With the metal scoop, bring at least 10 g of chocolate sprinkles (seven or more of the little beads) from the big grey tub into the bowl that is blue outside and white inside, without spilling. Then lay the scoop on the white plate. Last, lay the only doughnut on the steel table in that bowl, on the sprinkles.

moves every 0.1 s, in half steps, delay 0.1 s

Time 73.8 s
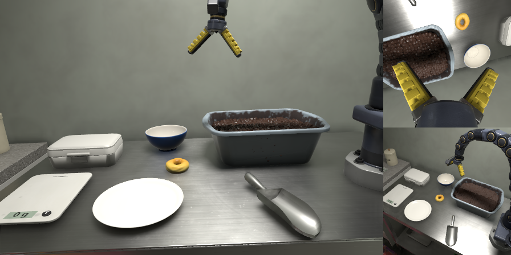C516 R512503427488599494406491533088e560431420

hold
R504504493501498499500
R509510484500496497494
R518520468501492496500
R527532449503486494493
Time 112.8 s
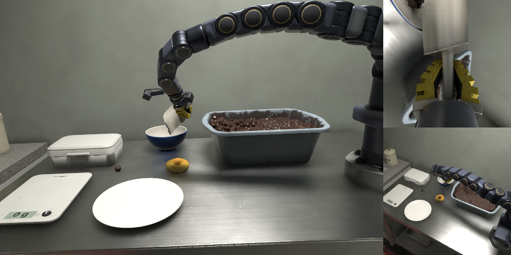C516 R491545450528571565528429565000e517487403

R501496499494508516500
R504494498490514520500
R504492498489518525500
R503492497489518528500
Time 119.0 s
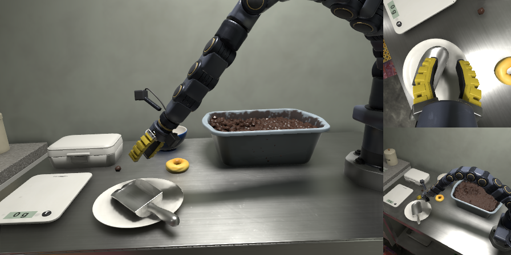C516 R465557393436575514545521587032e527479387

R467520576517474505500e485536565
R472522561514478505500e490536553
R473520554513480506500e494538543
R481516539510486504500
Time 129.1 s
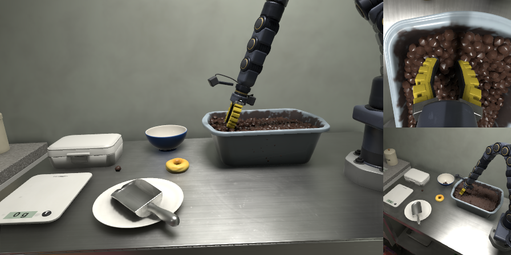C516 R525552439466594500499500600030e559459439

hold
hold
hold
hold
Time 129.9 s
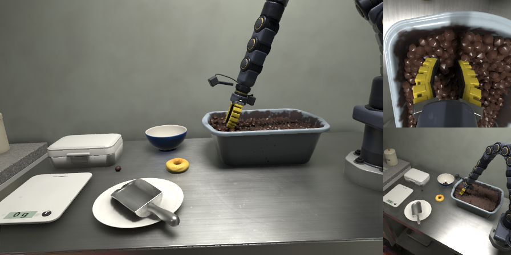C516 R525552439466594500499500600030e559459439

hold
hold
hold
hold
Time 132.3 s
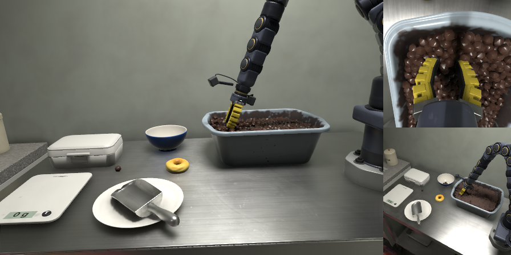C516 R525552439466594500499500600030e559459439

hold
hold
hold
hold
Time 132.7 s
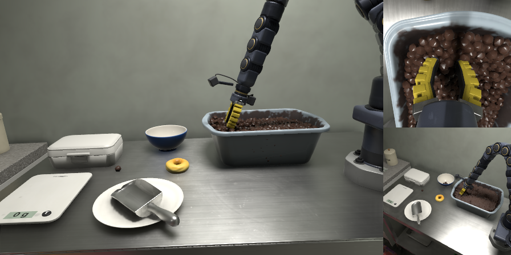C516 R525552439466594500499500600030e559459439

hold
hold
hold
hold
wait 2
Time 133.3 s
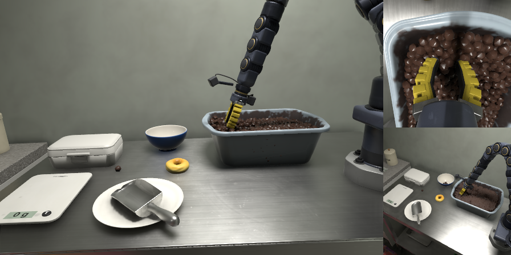C516 R525552439466594500499500600030e559459439

hold
hold
hold
hold
hold
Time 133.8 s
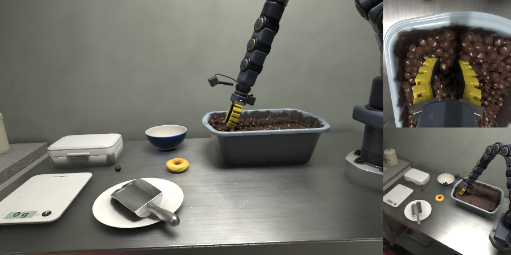C516 R525552439466594500499500600030e559459439

hold
hold
hold
hold
hold
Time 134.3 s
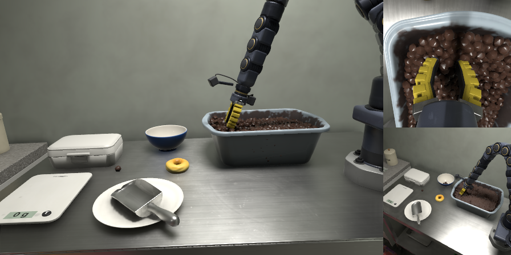C516 R525552439466594500499500600030e559459439

hold
hold
hold
hold
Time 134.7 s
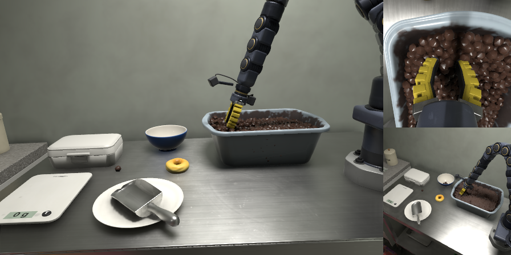C516 R525552439466594500499500600030e559459439

hold
hold
hold
hold
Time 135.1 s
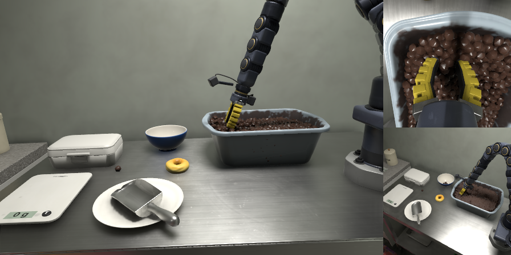C516 R525552439466594500499500600030e559459439

hold
hold
hold
hold
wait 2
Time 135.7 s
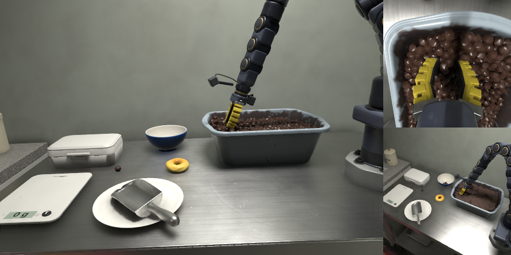C516 R525552439466594500499500600030e559459439

hold
hold
hold
hold
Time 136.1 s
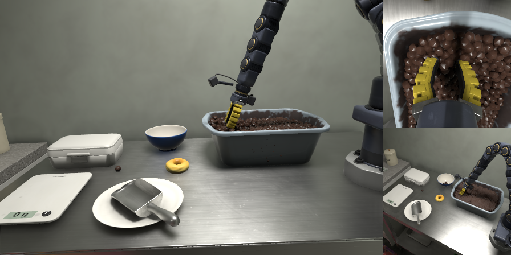C516 R525552439466594500499500600030e559459439

hold
hold
hold
R500492500
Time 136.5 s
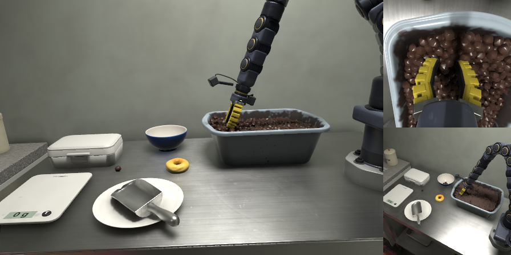C516 R525552439466594500499500600030e559459439

R500480500
R496462499
R486450498
R467448492500500503500
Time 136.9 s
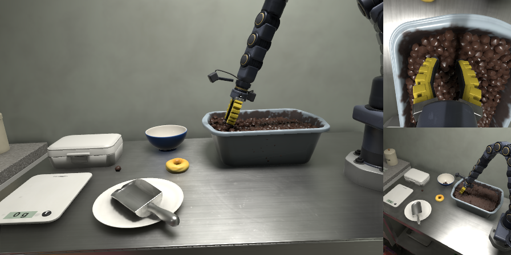C516 R525548439466594500500500600030e560455436

R445454486500500506500
R425468482498500514500
R410484481500500524500
R400496477500500530500
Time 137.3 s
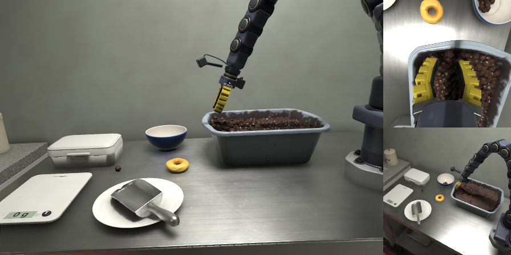C516 R514538436461592500500500600030e556450428

R398508476500500530500
R400520477502504528500
R404534479501506525500
R407542478501506523500
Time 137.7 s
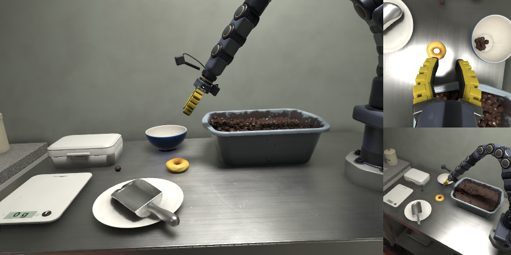C516 R491539431442582500500500600030e549458431

R413546481501506520500
R433540485502506515500
R456534493502504510500
R463528494500504508500
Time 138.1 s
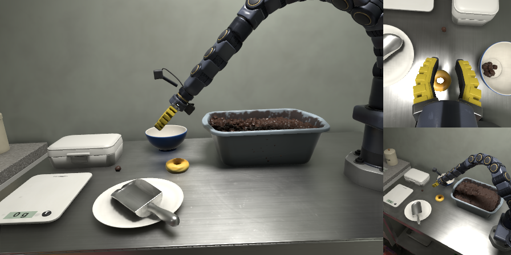C516 R473548426431573503505500600030e540475427

R463528494500504506500
R466530496502504504500
R467534498502504504500
R462538501502506504500e471560439
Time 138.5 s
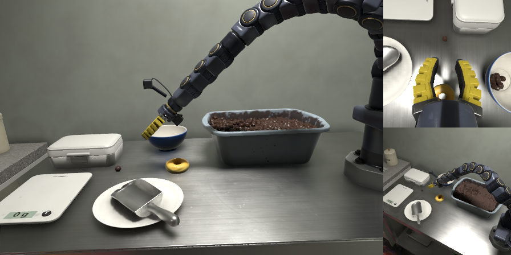C516 R464554425428570504507501600030e535485419

R459540498e462556453
R454546497501504501500e457558464
R446554500501506501500e452570473
R448560502500506500500e454574483
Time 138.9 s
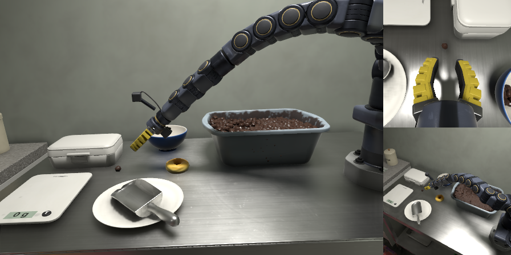C516 R455562424427568507510500599030e527498408

R458550502
R469538502
R476528506
R479524505
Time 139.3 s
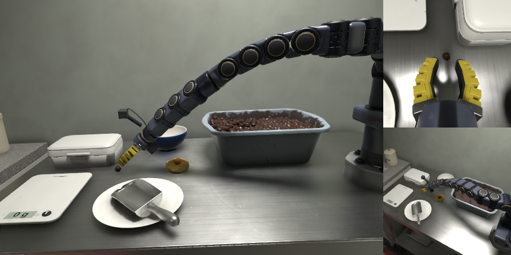C516 R445573424428569509512500599030e519510407

R482526505500502500500
R485522502
R487512502
R494510500
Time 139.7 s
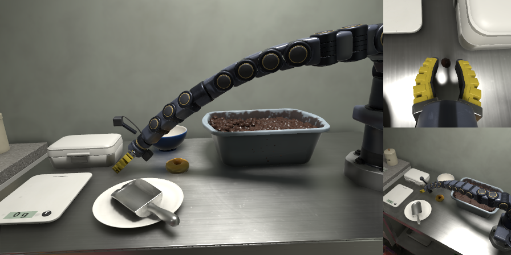C516 R441578425428568510513500599030e517517408

hold
hold
R499500501
hold
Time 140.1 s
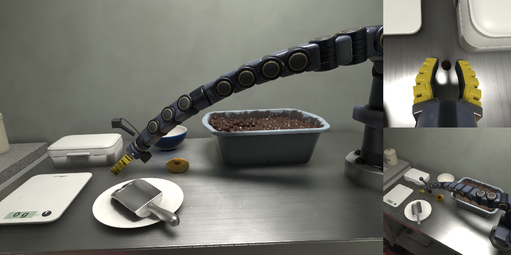C516 R441580425428569510513500599030e517520408

hold
R501500501500500500477
hold
hold
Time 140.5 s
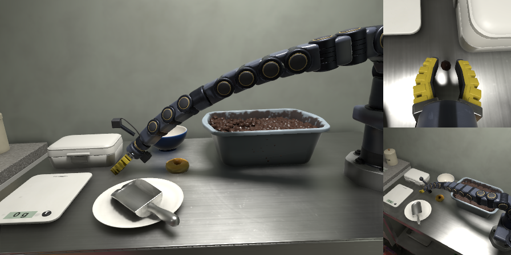C516 R441580425428568510513500599026e517520408

hold
hold
hold
hold
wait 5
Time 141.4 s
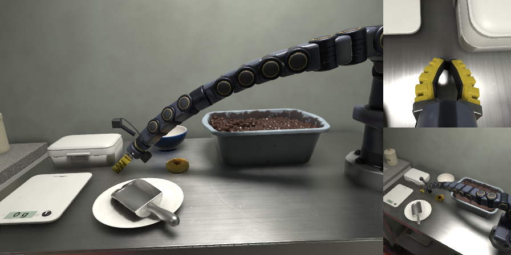C516 R441580425428569510513500599007e517520408

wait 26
R500492500
R501484499
R504476498
R507470498
R507474501
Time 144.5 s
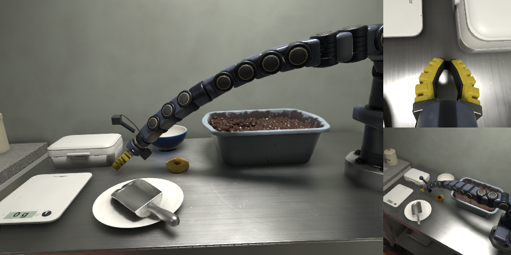C516 R441576425428568510513500599007e517516409

R504480501
hold
R500498500
R500500500
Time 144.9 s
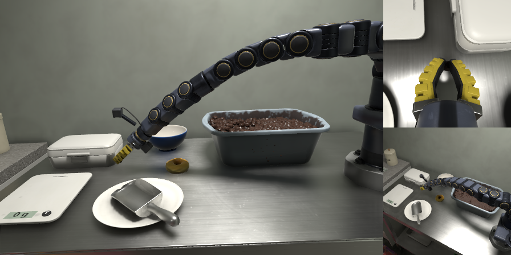C516 R442572425428568510513500599007e517510409

hold
hold
hold
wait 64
R504496501
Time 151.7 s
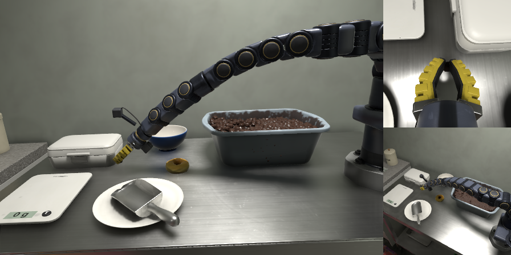C516 R442572425428568510513500599007e517510409

R510490501
R517480502
R523472504e517464499
R536468505
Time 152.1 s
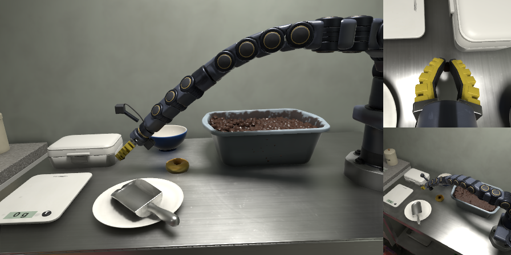C516 R445569426427568510514500599007e518506410

R541460505
R548456506500498497500
R553456507500496492500
R554454505498494490500
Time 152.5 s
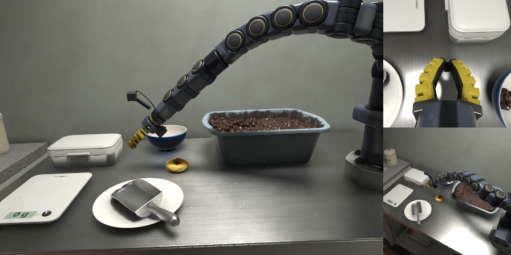C516 R454560427429569509512500599007e525495411

R556450510500492492500
R560452511499492489500
R563454513499492489500
R569460516499494489500
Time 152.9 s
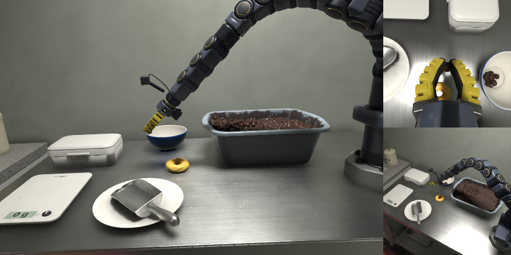C516 R467549428433574505507500600007e532478422

R572468513499494486500
R575474516499494486500
R575478516501496487500
R574484513501496487500
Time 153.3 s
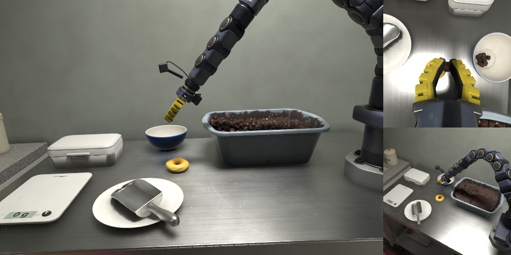C516 R482543431440580501502500600007e541465428

R576484514499496489500
R579488514499498489500
R579492514501498487500
R579498511501498487500
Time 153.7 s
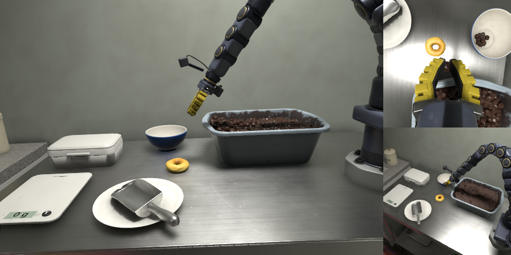C516 R499539433446584500500500600007e551457432

R579504511499500489500
R576506511501500490500
R576508511501500490500
R573514509500502492500
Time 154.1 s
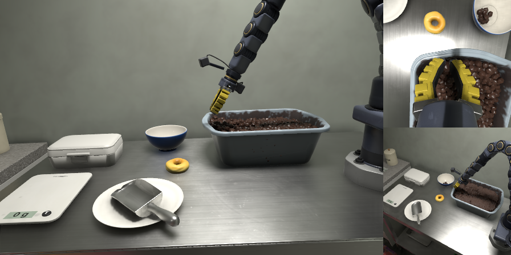C516 R516540435452588499499500600007e561453435

R564520509501502493500
R553528507
R540532506
R533532502
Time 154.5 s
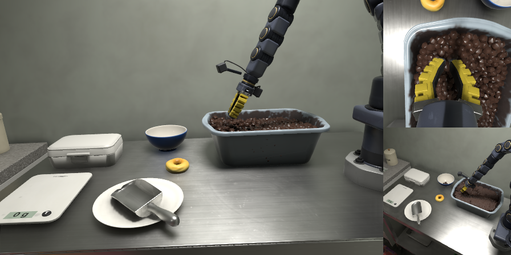C516 R528545436456590500499500600007e570455441

R524528503
R514520502
R509512502
R504506501
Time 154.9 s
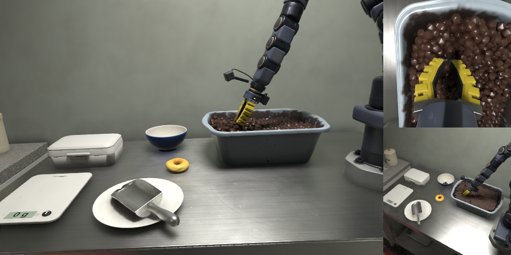C516 R533550437456590500500500600007e574461448

hold
hold
hold
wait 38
R500500500500500500523
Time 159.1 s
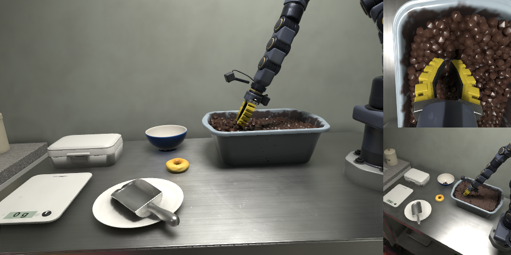C516 R533550437456590500500500600007e575462448

hold
hold
hold
hold
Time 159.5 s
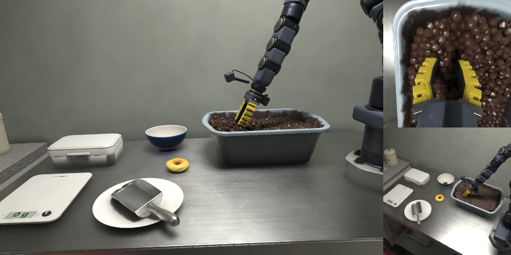C516 R533550437456590500500500600031e575462448

hold
hold
R499492499
R496480499
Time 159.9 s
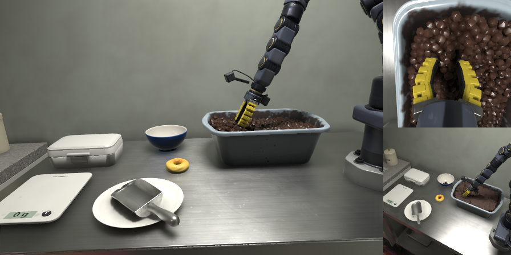C516 R533550437456590500500500600031e575462448

R487464496500498500500
R477454496500494497506
R456454490501486496500
R431460484501480493514
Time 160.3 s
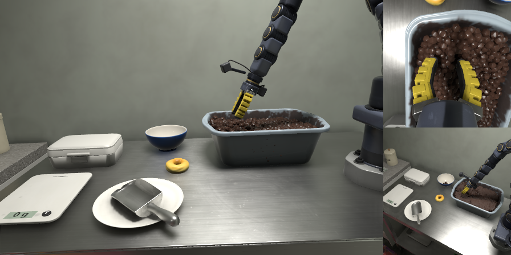C516 R529542436457590499496500600038e572454442

R412468478501474490500e420476434
R402474477501468490508e418494445
R402486477502466491500
R407498476501466493510
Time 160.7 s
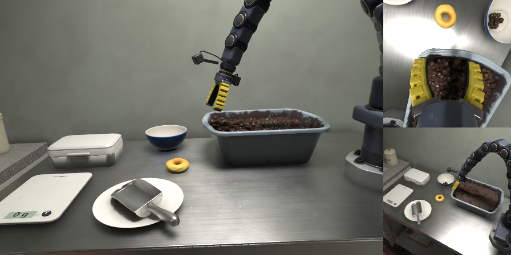C516 R510536431465593492475500597058e556448427

R417514479501466493500
R425530484503466494507
R438550488504472496500
R453566493503480497500
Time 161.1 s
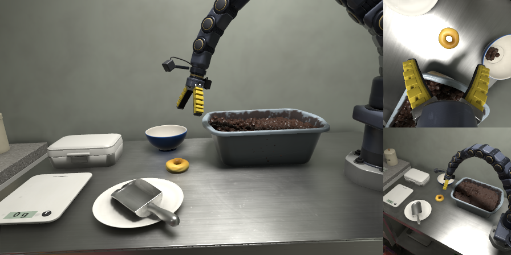C516 R492540426474595485452500588076e540456422

R472580499500488500500
R485582502499496501503
R493564502
R497542503
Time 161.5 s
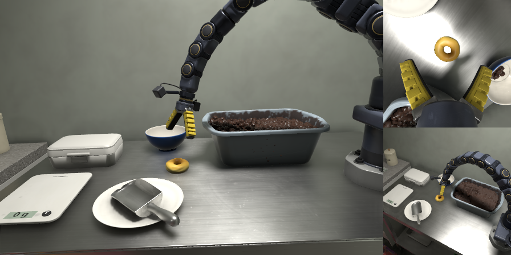C516 R486556424476596483445501583080e530470424

R500520503501500501500
hold
hold
hold
R499510501
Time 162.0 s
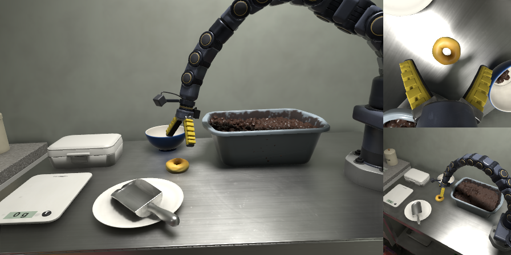C516 R486560424475596484445500583080e529475424

R499524501500500500503
R500540500
R500552500500500500503
R499554499
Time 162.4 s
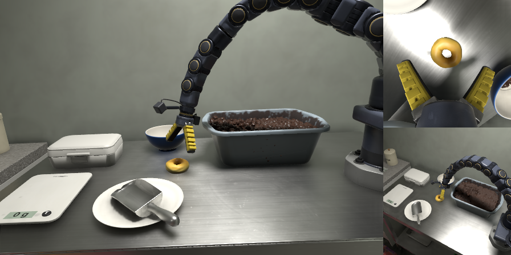C516 R486567424476596484445500583085e528479425

R496546499
R494538497
R493530496
R493520496
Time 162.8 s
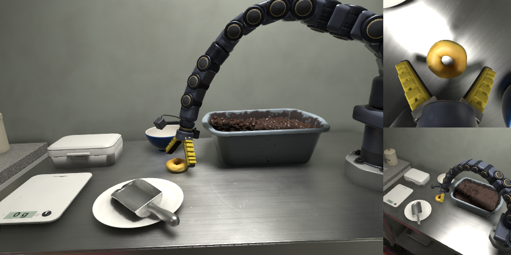C516 R485576424476596484445500583085e525488426

R496512499
R499506499
hold
R501502499500500500468
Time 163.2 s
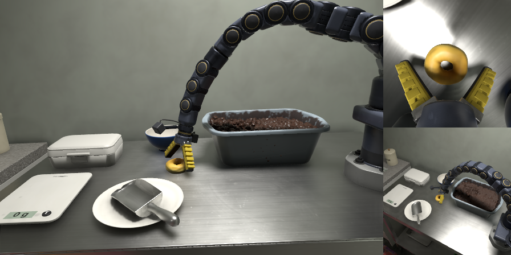C516 R484579423475596484445500583085e524491426

hold
R500500500
hold
hold
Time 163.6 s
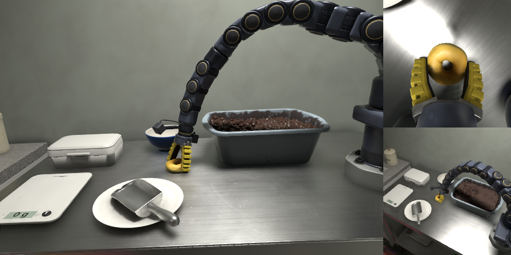C516 R484579423475596484445500583057e524491426

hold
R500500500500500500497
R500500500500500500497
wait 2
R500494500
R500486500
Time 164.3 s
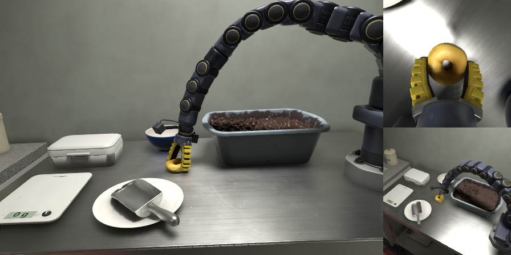C516 R484579423475596484445500583056e524491426

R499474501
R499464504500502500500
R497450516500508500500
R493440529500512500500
